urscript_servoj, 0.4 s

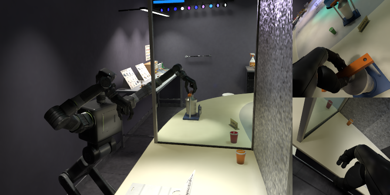R joints 136 55 -81 120 -76 89 -130, 363 -164 224, 0 0 -100, 94 35 0, 28, tips 15 25 125, 24 68 126, 6 68 125, -10 40 66, -21 40 59. L joints 3 100 36 74 89 -86 3, 406 629 208, 3 1 -100, -96 -27 -3, 17, tips 16 -29 124, 25 -62 125, 9 -62 125, -10 -42 57, -22 -41 52. Torso joints 234. Base. Camera 1249 -1241 663, -55 80 -23, 83 55 -5
servoj([2.3673, 0.9596, -1.4079, 2.1025, -1.3239, 1.5492, -2.2663]) # right
rq_move(180) # right
set_thumb([0.015, 0.025, 0.125]) # right
set_index([0.024, 0.068, 0.126]) # right
set_middle([0.006, 0.068, 0.125]) # right
set_ring([-0.010, 0.040, 0.066]) # right
set_little([-0.021, 0.040, 0.059]) # right
servoj([0.0461, 1.7474, 0.6306, 1.2988, 1.5523, -1.5013, 0.0609]) # left
rq_move(209) # left
set_thumb([0.016, -0.029, 0.124]) # left
set_index([0.025, -0.062, 0.125]) # left
set_middle([0.009, -0.062, 0.125]) # left
set_ring([-0.010, -0.042, 0.057]) # left
set_little([-0.022, -0.041, 0.052]) # left
set_torso([0.234])
set_base([0.000, 0.000, 0.0000])

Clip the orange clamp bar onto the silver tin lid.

servoj([2.3679, 0.9560, -1.4081, 2.0993, -1.3240, 1.5501, -2.2662]) # right
servoj([0.0528, 1.7074, 0.6177, 1.3307, 1.5257, -1.4977, 0.0667]) # left
rq_move(249) # left
set_thumb([0.021, -0.072, 0.103]) # left
set_index([0.020, -0.040, 0.116]) # left
set_middle([0.005, -0.042, 0.115]) # left
set_ring([-0.010, -0.043, 0.056]) # left
set_little([-0.022, -0.041, 0.051]) # left
set_base([0.000, 0.000, -0.0002])
